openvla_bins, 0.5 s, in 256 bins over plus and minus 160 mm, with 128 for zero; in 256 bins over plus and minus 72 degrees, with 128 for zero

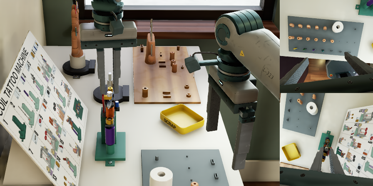R -76 -13 1155, -1 86 51, -99 6 -13, 21. L 180 108 992, -1 86 50, -26 -49 83, 128. Base. Camera 767, 1 -86 -50

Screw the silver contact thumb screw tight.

120 97 171 128 128 128 42 128 128 128 128 128 128 255 128 128 128
